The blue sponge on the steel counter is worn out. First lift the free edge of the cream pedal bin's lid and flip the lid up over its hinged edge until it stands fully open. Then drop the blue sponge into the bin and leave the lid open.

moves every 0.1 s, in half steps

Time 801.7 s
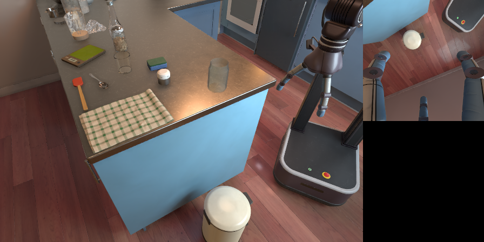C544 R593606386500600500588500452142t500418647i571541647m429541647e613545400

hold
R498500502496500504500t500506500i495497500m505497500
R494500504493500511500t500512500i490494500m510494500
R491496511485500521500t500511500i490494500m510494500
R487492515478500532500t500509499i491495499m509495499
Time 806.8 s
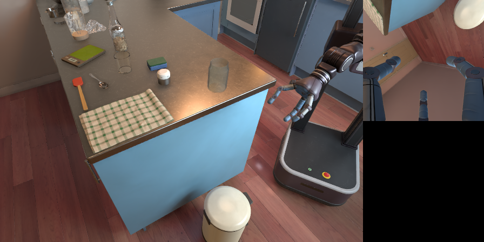C544 R588639399430559459569540440104t500440647i552530647m448530647e653601437

R500566500e500560500
R500566500e500560500
R500564500e500560500
R500564500e500560500
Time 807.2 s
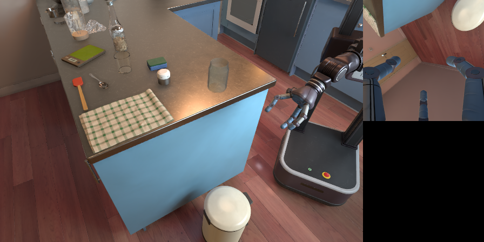C544 R588649399430559459569541440104t500440647i552530647m448530647e653611437

R500566500e500560500
R500566500e498560498
R500566500e498560498
R500564500e500560500
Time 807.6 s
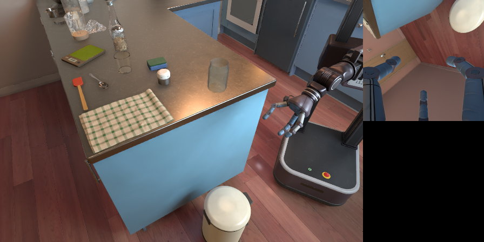C544 R589658399430559459569541440104t500440647i552530647m448530647e653621437

R500566500e500560500
R500566500e498560498
R500566500e498560498
R500566500e500560500
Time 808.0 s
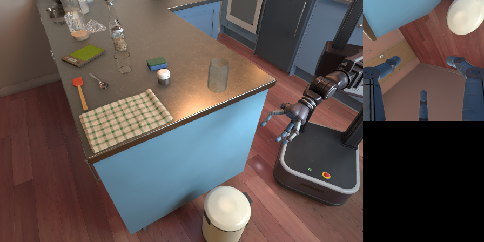C544 R589668399430559459569541440104t500440647i552530647m448530647e653631437

R500562500e500560500
R500556500e502560502
R500548500e504554502
R500538500e502542502
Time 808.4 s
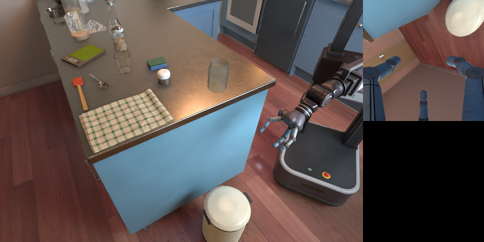C544 R588677399430558458569541440104t500440647i552530647m448530647e653641437

R500526500e500528500
R500516500e500518500
hold
hold
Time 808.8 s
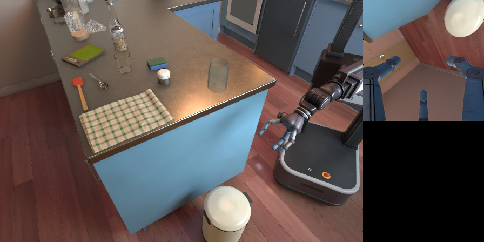C544 R588680399429557458569541440104t500440647i552530647m448530647e653645437

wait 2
R500502500
R500508500e500508500
R500518500e500518500
R500528500e500530500
R500538500e500538500
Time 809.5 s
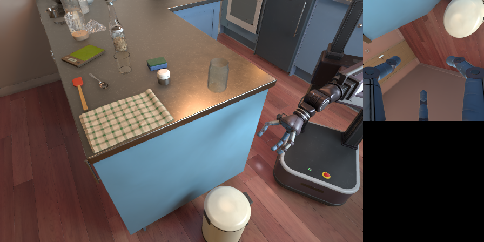C544 R588683399430557458569541440104t500440647i552530647m448530647e653647437

R500546500e500546500
R500556500e498552498
R500564500e498558498
R500572500e496560496
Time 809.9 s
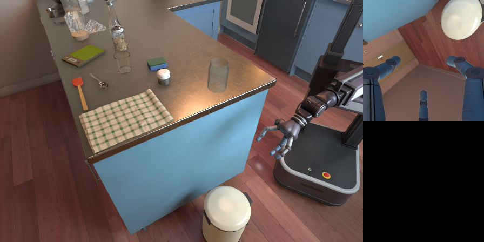C544 R589692399430558459569541440104t500440647i552530647m448530647e653655437

R500570498e496560496
R500570498e496560498
R500568500e498560498
R500566500e498560500
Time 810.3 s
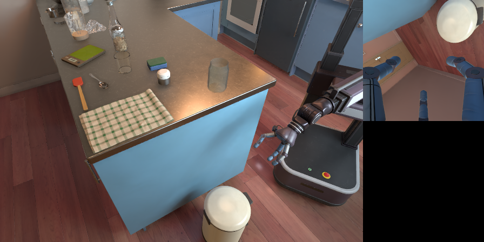C544 R589701399430559459569541440104t500440647i552530647m448530647e653665437

R500564500e500560500
R500566500e498560500
R500568500e498560500
R500568500e498560498
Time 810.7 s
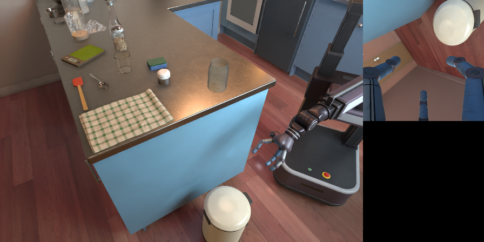C544 R589712399430559459569540440104t500440647i552530647m448530647e653675437

R500564500e500560500
R500564500e500560500
R500564500e500560500
R500566500e498560500
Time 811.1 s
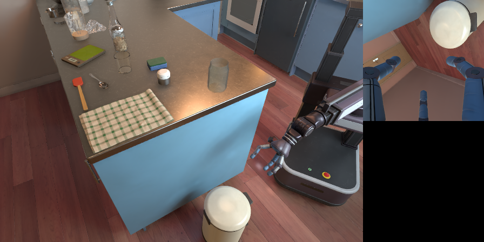C544 R589722399430559459569541440104t500440647i552530647m448530647e653685437

R500566500e498560500
R500566500e498560498
R500566500e498560500
R500566500e498560500
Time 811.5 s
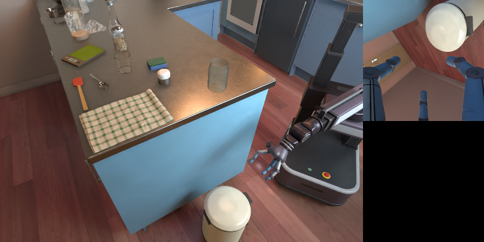C544 R589732399430559459569541440104t500440647i552530647m448530647e653695437

R500566500e500560500
R500568500e498560498
R500566500e500560500
R500566500e500560500
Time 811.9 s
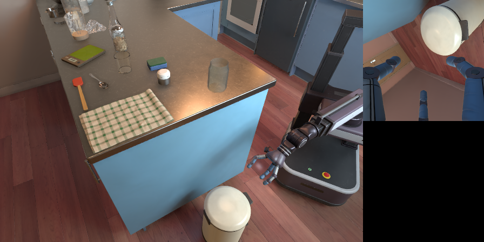C544 R589742399430559459569540440104t500440647i552530647m448530647e653705437

R500564500e500560500
R500566500e500560500
R500566500e498560500
R500566500e498560498
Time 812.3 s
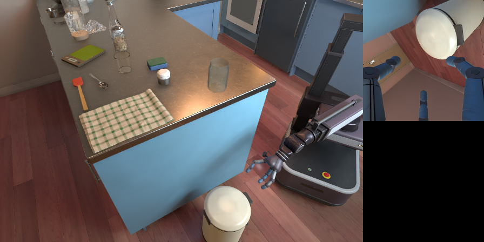C544 R589752399430559459569541440104t500440647i552530647m448530647e653715437

R500566500e498560500
R500562500e500560500
R500558500e502560502
R500548500e504556502
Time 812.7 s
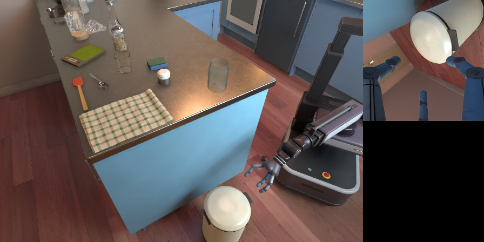C544 R588762399430558459569541440104t500440647i552530647m448530647e653725437

R500538500e502544502
R500526500e502528500
Re500516500
hold
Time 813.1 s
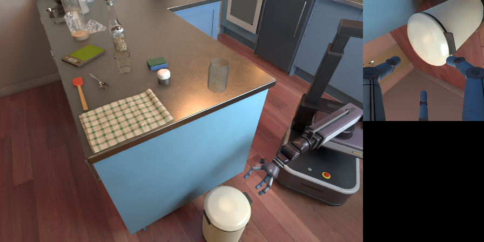C544 R588766399429557458569541440104t500440647i552530647m448530647e653731437

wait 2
R500502500
R500512500e500512500
R500526500e500528500
R500546500e498544498
R500562500e496554498
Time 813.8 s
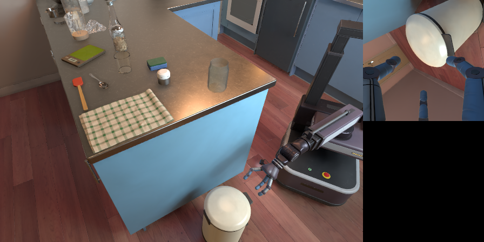C544 R588769399430558458569541440104t500440647i552530647m448530647e653734437

R500572500e496560496
R500572500e496560496
R500568500e498560498
R500566500e500560500
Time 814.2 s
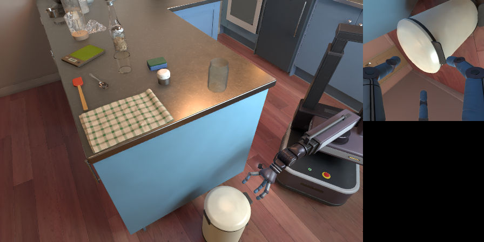C544 R589780399430559459569541440104t500440647i552530647m448530647e653744437

R500566500e500560500
R500560500e500560500
R500548500e504556502
R500530500e504538502
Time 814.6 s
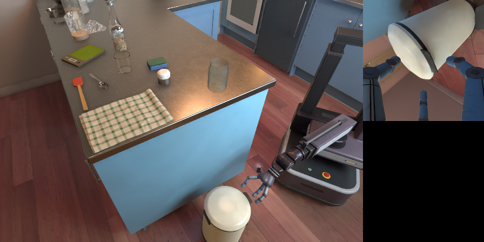C544 R588790399430558459569541440104t500440647i552530647m448530647e653754437

hold
hold
hold
R485500493
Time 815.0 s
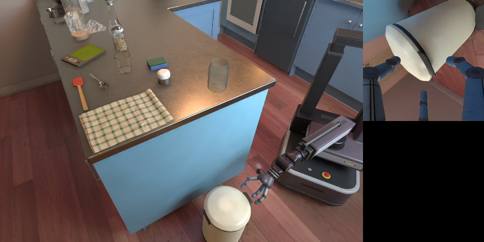C544 R588791399429557458569541440104t500440647i552530647m448530647e653756437

R471498486
R456498479
R452498475498502502500
R458496479
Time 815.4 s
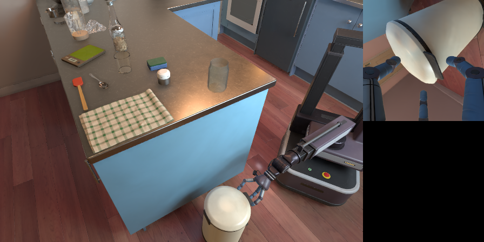C544 R582791396429557458568541440104t500440647i552530647m448530647e648756434

R469494486498502504500
R483484493495500508500
R496470500491500515500
R506454506487500521500
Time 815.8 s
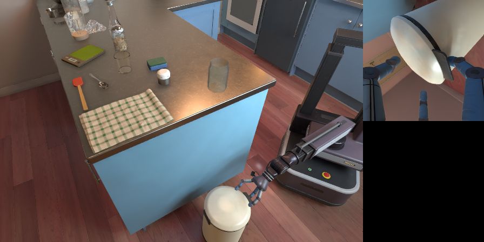C544 R579788394426552457566543438104t500440647i552530647m448530647e646756433

R513442507484500527500
R513426509480500533500
R513414509479500538500
R509406507477500542500
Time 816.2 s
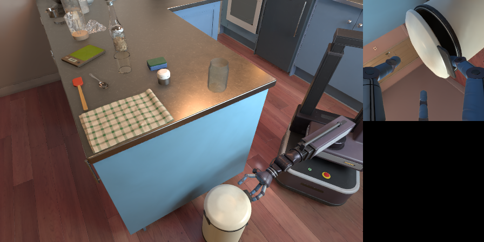C544 R581776396418533453558547433105t500440647i554531647m448530647e652756437

R504402506475500542500i498499500
R498400504475500544500i497498500
R492400501475500544500
R482398497475502544500
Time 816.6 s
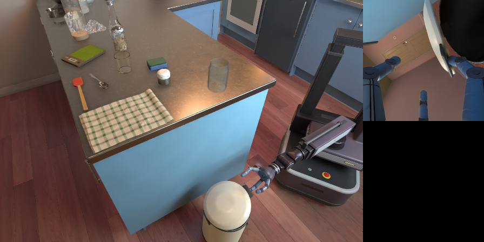C544 R580762396414509450547550428105t500440647i554531647m448530647e655756439

R471398492473502544500i496497500
R459398487473502544500i495497500
R447400482475502544500
R430404475475502544500i495497500
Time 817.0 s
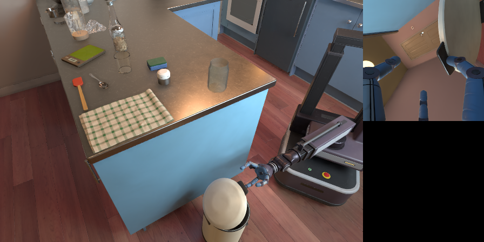C544 R574742394415478452533549419104t500440647i552530646m448530647e649756436

R416408468477502542500i496498500
R401416463479502538500
R391426457480502533500
R385440454484502529500
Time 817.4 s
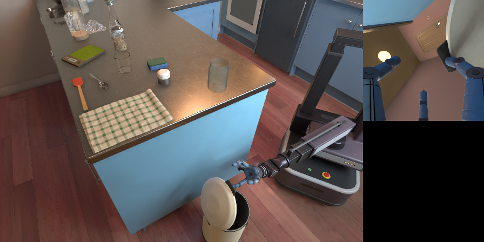C544 R558729388421456457522545413102t500440647i550529646m448530647e631756428

R380452452488502523500
R387466454491502517500i499499501
R395478457493502513500i500500501
R413486464i501500501
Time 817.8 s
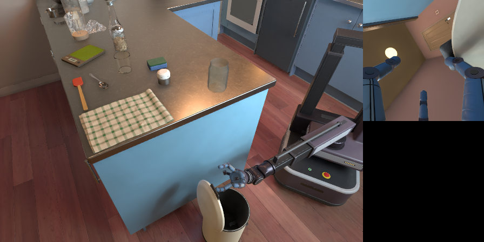C544 R540723381426446460517542411102t500440647i549529647m448530647e610756418

R428492471i502501500
R448496480
R465498486i502501500
R479500491
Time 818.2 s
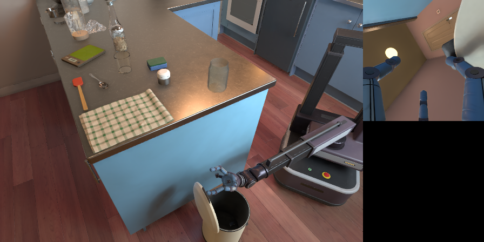C544 R532722378426445461517542411103t500440647i551529647m448530647e599756414

Ri501501500
hold
hold
hold
R517500507t500501500m501500500
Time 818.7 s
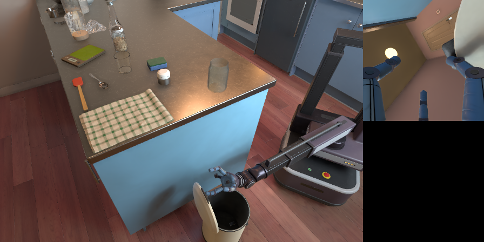C544 R530722377426445461517542411103t500440647i552530647m448530647e598756413

R531502512t500511500i488493500m512493500
R533516512495492488500t500503500i499499500m501499500
R523534506492484474500t500507500i491495500m509494500
R512550501487480463500t500497500i503502500m497502500
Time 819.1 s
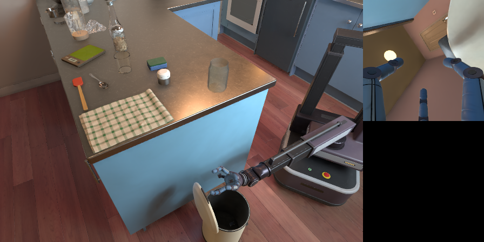C544 R535725379424450458524538411088t500447647i545526647m455526647e603756415

R508558501487480457500
R508562503485482455500
R508564505485484453500
R507566510485486453500
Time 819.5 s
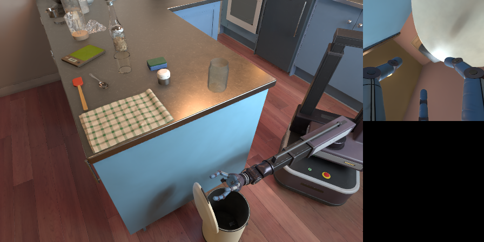C544 R536736379418466454541522411096t500444647i548528647m452528647e608756419

R509566513485488451500
R509566517483492451500
R512566521483496451500
R512566523481500451500
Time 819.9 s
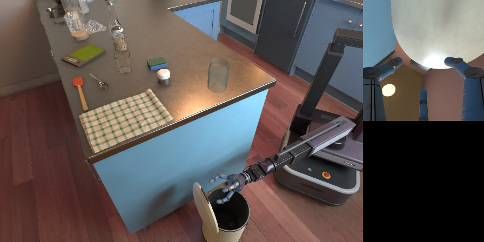C544 R537747382413484452548501412096t500443647i549528647m451528647e612756422

R512566525481502451500
R512566529481504451500
R512566533481508453500
R513564537481512453500
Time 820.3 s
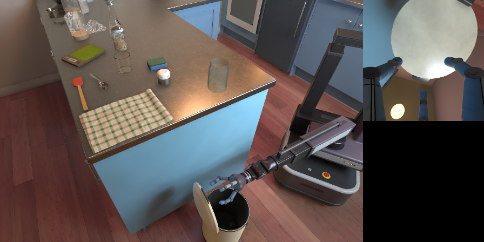C544 R539758387411502455543479412096t500443647i549528647m451528647e616756425

R515564539481516455500
R515562543479520457500
R517560545477522457500
R517560547477524459500
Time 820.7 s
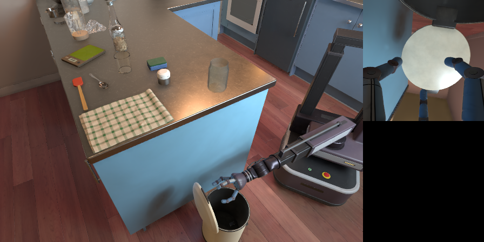C544 R542768394409519463526459412096t500443647i549528647m451528647e620756427

R517556549477526461500
R518554551477528463500
R518552555478530465500
R518550555478534467500
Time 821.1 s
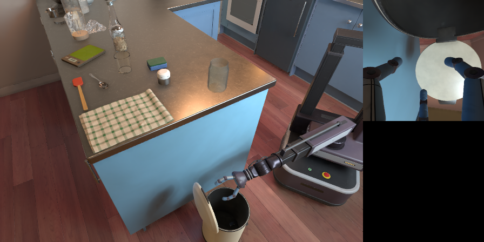C544 R545777402410534474503445416096t500443647i549528647m451528647e622756429

R520548557480536469500
R520544557480538471500
R520542557480538473500
R515534549483534479500
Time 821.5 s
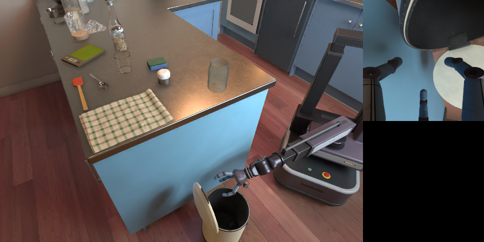C544 R548784412412546488477437425096t500443647i549528647m451528647e624756430

R513526539487528485500
R508514524491518491500
R503508512
hold
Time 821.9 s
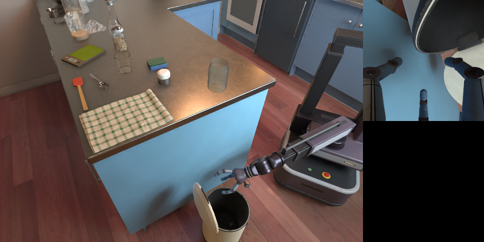C544 R549787416414551494466435432096t500443647i549528647m451528647e625756431

hold
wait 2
R500496500
R500488500e502490500
R500478500e502480500
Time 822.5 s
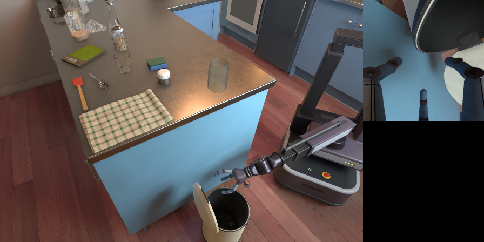C544 R549787416414551494466435432096t500443647i549528647m451528647e625755431

R500468500e502470500
R500458500e502458500
R500448500e502450500
R500438500e502444500
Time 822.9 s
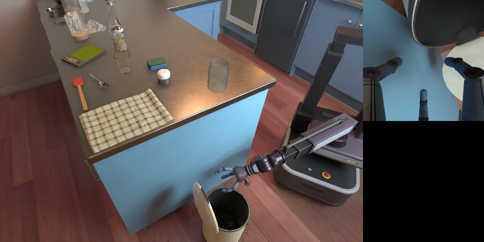C544 R549781416414551494466435432096t500443647i549528647m451528647e625750431

R500430500e504440500
R500424500e506440500
R500426500e506440500
R500432500e502440500
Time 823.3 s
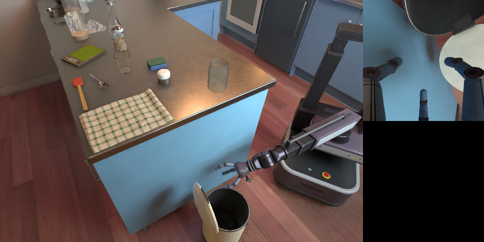C544 R549770416413549495467435432096t500443647i549528647m451528647e625740431

R500432500e502440500
R500434500e502440500
R500434500e502440500
R500434500e502440500
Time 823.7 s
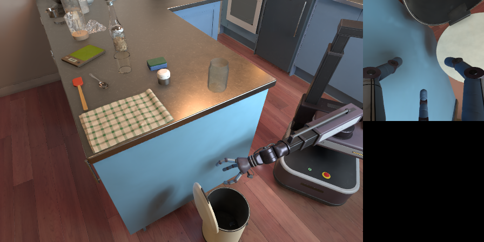C544 R549760416413549494468435432096t500443647i549528647m451528647e625730431

R500434500e502440500
R500432500e502440500
R500432500e502440500
R500432500e502440500
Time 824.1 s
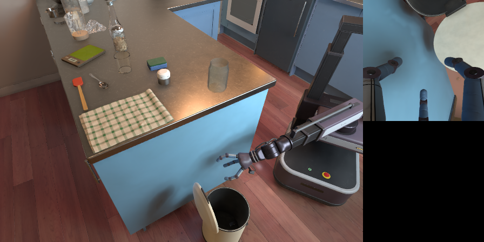C544 R549750416413549494468435432096t500443647i549528647m451528647e625720431

R500432500e502440500
R500434500e502440500
R500434500e500440500
R500434500e500440500
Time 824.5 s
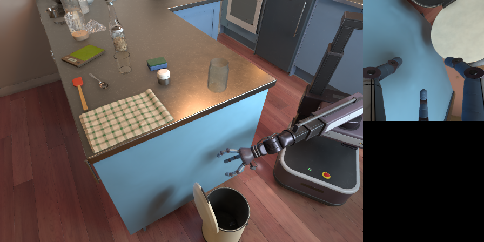C544 R549740416413549494468435432096t500443647i549528647m451528647e625710431

R500434500e500440500
R500434500e502440500
R500432500e502440500
R500432500e502440500
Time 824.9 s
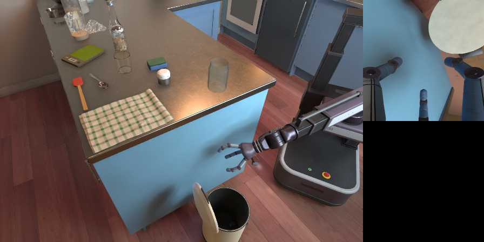C544 R549730416413549494468435432096t500443647i549528647m451528647e625700431

R500434500e500440500
R500434500e500440500
R500434500e500440500
R500434500e500440500
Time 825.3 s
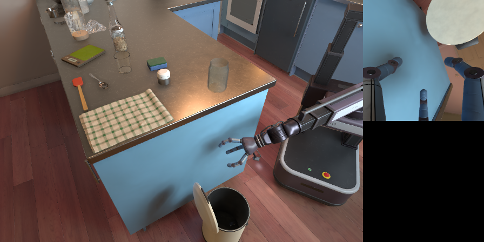C544 R549720416413549494468435432096t500443647i549528647m451528647e625690431

R500436500e500440498
R500442500e498440498
R500452500e496444498
R500462500e496458498
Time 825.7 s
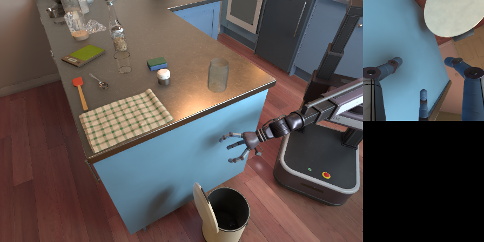C544 R549710416414550494467435432096t500443647i549528647m451528647e625680431

R500476500e498474498
hold
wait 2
R500498500
R500494500
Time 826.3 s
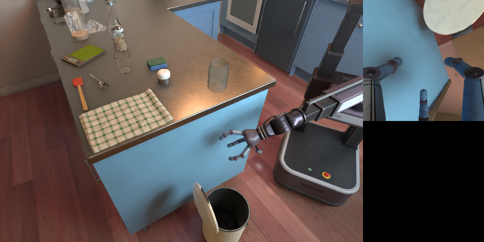C544 R549707416414551494466435432096t500443647i549528647m451528647e625676431

R500488500
R500478500e500478500
R500468500e500470500
R500458500e500458500
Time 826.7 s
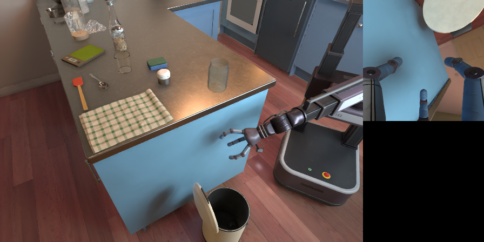C544 R549705416414551494466435432096t500443647i549528647m451528647e625673431

R500448500e500450500
R500438500e502444500
R500430500e504440500
R500424500e506440500
